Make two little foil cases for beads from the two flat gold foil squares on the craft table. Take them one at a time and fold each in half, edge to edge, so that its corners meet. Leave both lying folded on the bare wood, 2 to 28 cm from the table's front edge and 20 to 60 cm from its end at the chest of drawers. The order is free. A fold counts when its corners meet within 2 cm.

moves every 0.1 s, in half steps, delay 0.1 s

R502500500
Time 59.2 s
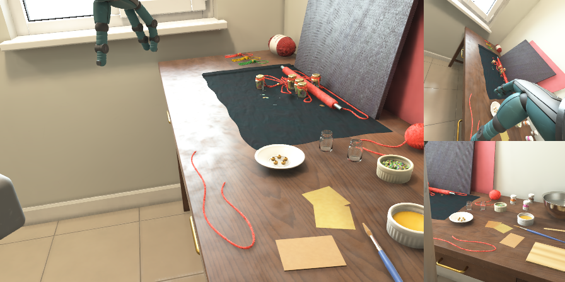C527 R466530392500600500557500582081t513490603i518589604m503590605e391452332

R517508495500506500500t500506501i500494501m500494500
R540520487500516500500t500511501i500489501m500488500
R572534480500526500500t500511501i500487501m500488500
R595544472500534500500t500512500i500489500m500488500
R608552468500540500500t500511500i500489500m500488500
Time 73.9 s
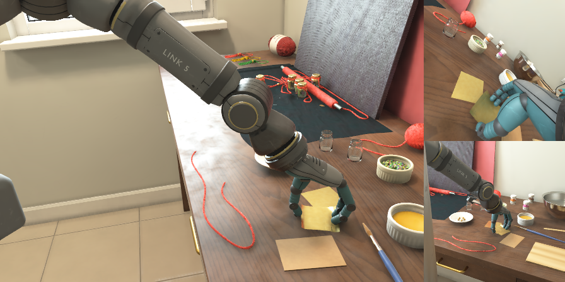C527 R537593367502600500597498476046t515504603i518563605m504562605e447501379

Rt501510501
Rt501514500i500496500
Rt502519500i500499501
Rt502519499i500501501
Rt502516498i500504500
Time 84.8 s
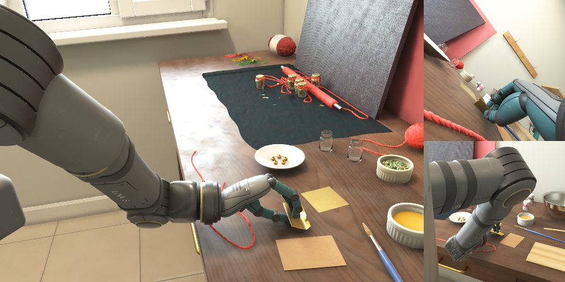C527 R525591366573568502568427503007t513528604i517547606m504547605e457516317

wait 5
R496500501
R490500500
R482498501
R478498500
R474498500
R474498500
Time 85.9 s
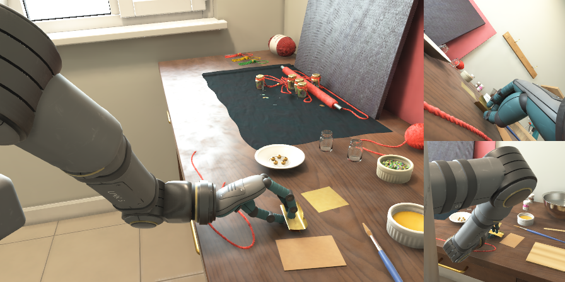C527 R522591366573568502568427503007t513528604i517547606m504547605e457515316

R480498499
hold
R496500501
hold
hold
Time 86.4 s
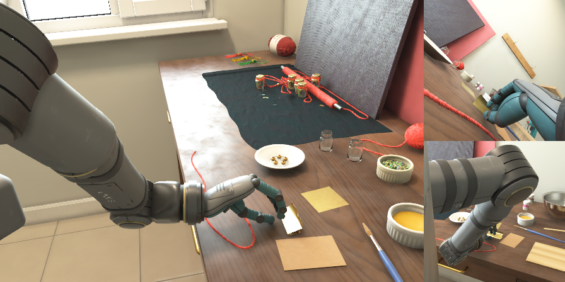C527 R519591366573568502568427503007t513528604i517547606m504547605e457515316

hold
R502494502500500512500t500502500i500502500m500502500e494488489
R504490501500500522500
R506486501500500535500t500502500i500501500
R507484503499498541500
R507484505499498545500
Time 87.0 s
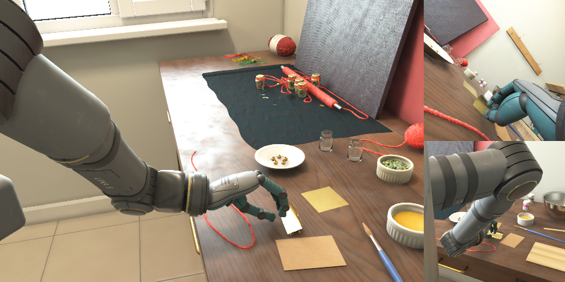C527 R519589366562579502579438503006t513530604i517549606m504548605e455509313

R509484507499498545500
R511484506499500545500
R511486508497500545500
R514488510497500545500
R514490512499498545500
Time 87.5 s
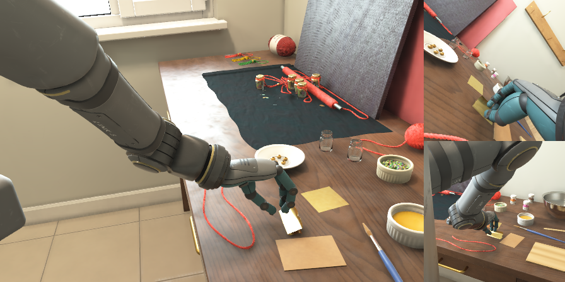C527 R520587367534594501594466504006t513530604i517548606m504548605e453496316

R514494512499498543500e498460535
R514494510499498541500e498464537
R514496510498500539500
R514496510500500536500
R512508510
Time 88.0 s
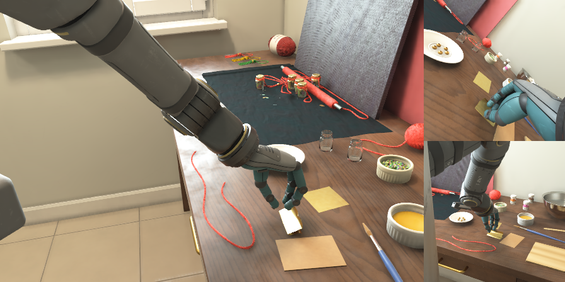C527 R522587369506600499600494505006t513530604i517548606m504549605e453489324

R511520508502500514500
R511526504
R512526502500500502500
R514520500
R514516502
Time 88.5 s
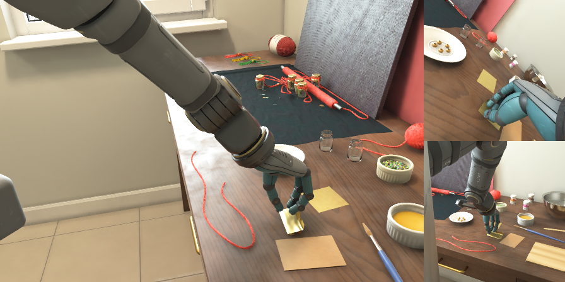C527 R524591370500600500600500505006t513530604i517548606m504549605e455492327

R512514502
R511512502
R506510501
R502504500
R499494496
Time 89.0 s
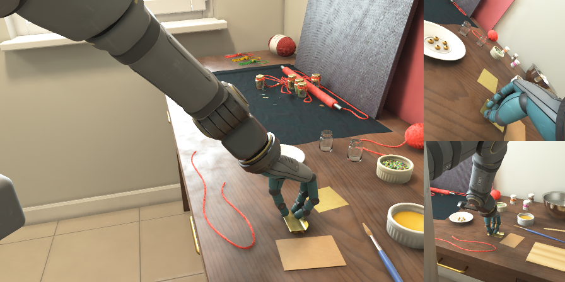C527 R526593370500600500600500505006t513530604i517547605m504548605e456494327

R499482492i500502500
R494472487
R491468481
R491476483
hold
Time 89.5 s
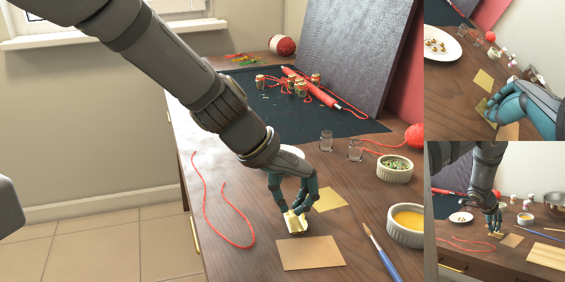C527 R525588367500600500600500505006t513530604i517549605m504548605e454489326

hold
hold
hold
R501498506t500498500i500502500m500503500
R500496510
R502498514e504506501
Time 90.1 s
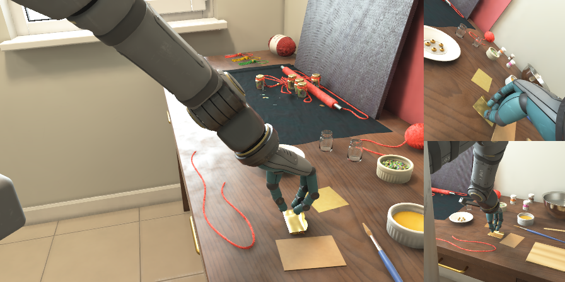C527 R525588367500600500600500505009t513528604i517550605m504550605e453489326

R505502515
R508508511
R511512506
R512514502
R512516502
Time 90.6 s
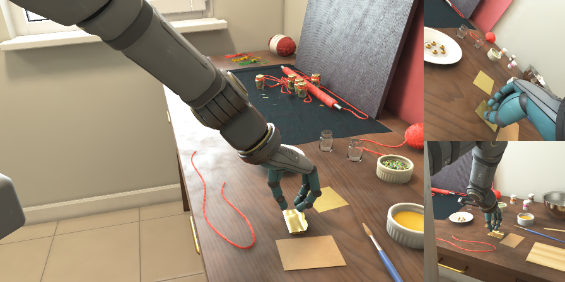C527 R527589369500600500600500505011t513528604i517551605m504551605e455491327

R512516502
R509518503
R506518501
R504516501
hold
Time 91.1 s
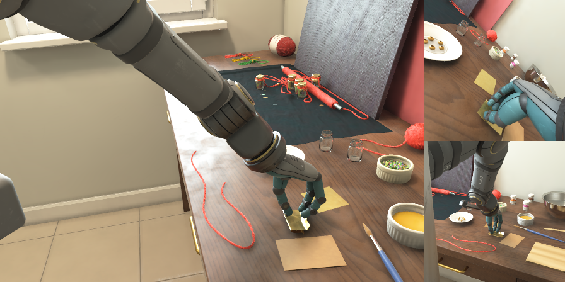C527 R528593369500600500600500505011t513528604i517551605m504551605e456494328

R500504500
R498494498
R495482497
R491476485
R487474472
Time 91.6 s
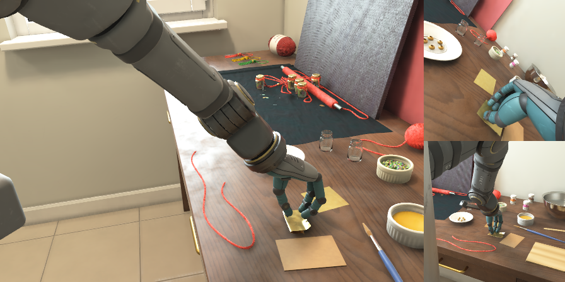C527 R528591369500600500600500505011t513528604i517551605m504551605e456493327

R488486462
R492496461e488492474
R499510470
R505516483
R507522493
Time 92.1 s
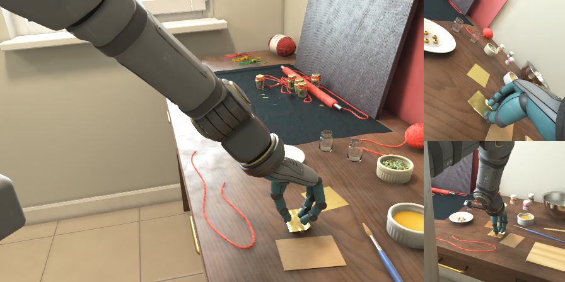C527 R526590362500600500600500505011t513528604i517551605m504551605e454490323

R506522499
R504518501
R504508501
R500494502
R499482504
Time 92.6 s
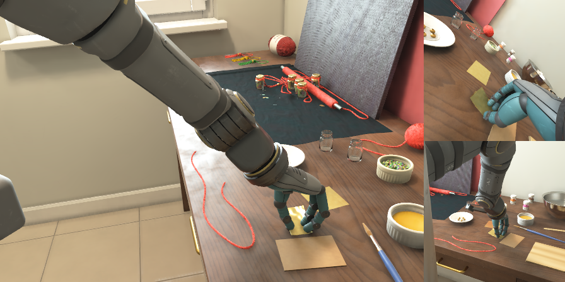C527 R527593362500600500600500505011t513527604i517551605m504551605e455493323

R490466512
R485458517
R484466515
hold
hold
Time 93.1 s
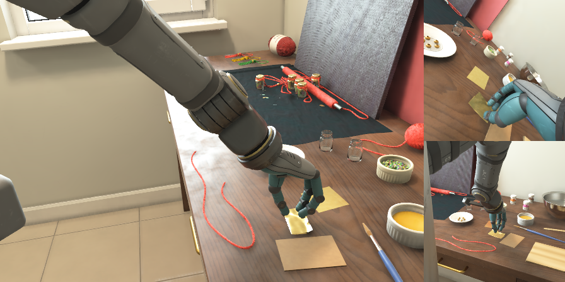C527 R525587364500600500600500505011t513528604i517551605m504551605e452488324

hold
hold
R506504513
R510510523
R515518528e518528511
R514522524
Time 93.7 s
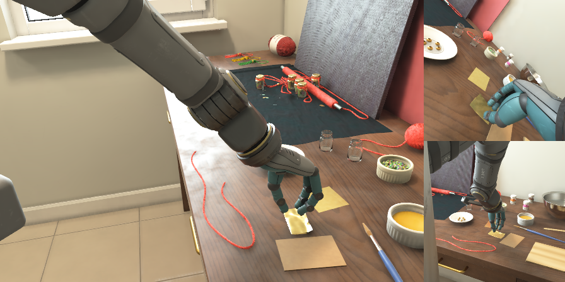C527 R526587366500600500600500505011t513528604i517551605m504551605e454489326

R515524516500500498500
R511524508
R509522505
R504518501
hold
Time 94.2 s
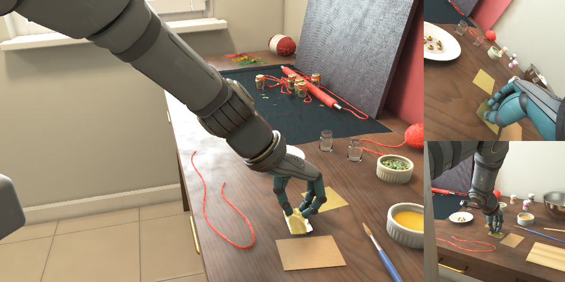C527 R529592369501600500600499505011t513528604i517551605m504551605e456494327

R500506500
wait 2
Rt500502500i500498500m500498500
Rt500504500
Rt501506501
R502504500t501507500
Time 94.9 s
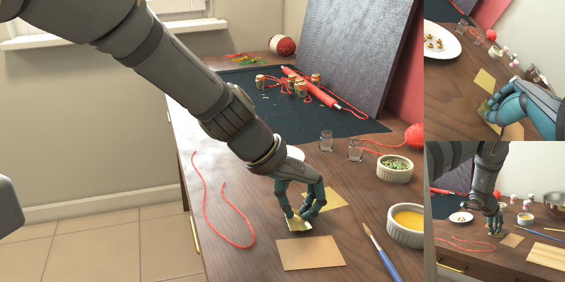C527 R529593369501600500600499505009t513528605i517549605m504550605e456495327

Rt501508500
Rt501507498
Rt500503498
Rt499495498
Rt499494498
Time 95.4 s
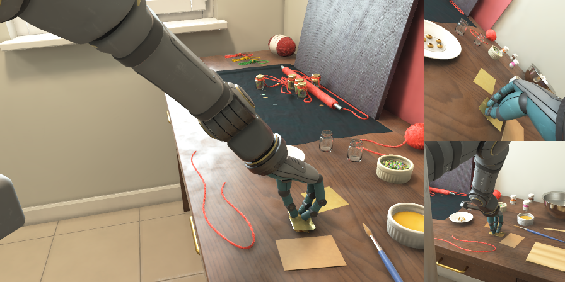C527 R529593369501600500600499505002t513535604i517549605m504549605e456495327

Rt499492499
Rt500497501i501501501
Rt500500501i501502501
Rt501502501i501503501
Ri501504502
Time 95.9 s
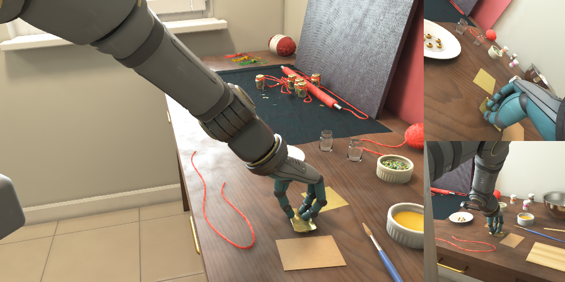C527 R529593369501600500600499505007t512529604i518548605m504549605e456495327

R498496502t501502501i501505501
R500484502i500506501
R496470499i499504500
R487454492500500502500t500499500i499499499
R482456491t500499500i500496499
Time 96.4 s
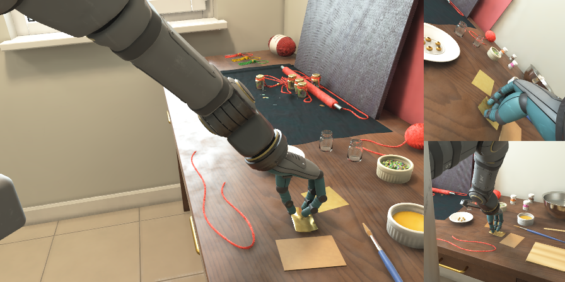C527 R528589369501600500600499505008t513530605i518552606m504549605e455491327

hold
Ri500498500
hold
R500498500
hold
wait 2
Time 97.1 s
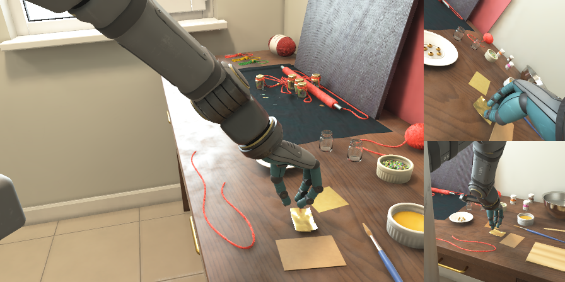C527 R526585368500600500600500505007t513530605i518549605m504549605e453488326

R519492515500492500500t500495500i500505500m500506500
R539486530500482500500t500489500i500511500m500511500e511520508
R564484546500472500500t500484500i500516500m500513500e522542513
R576486556500466498500t500486500i500514500m500513500e529562516
R576494554500468498500
R565502548500472498500
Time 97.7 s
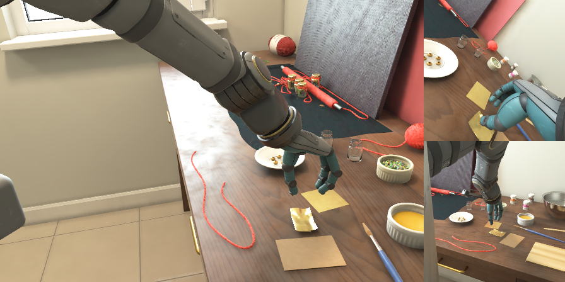C527 R536583375500600500598500520038t513514605i518565606m504564605e457496329

R541510530500480498500
R521514515
R507512505
hold
R502502500500500500500
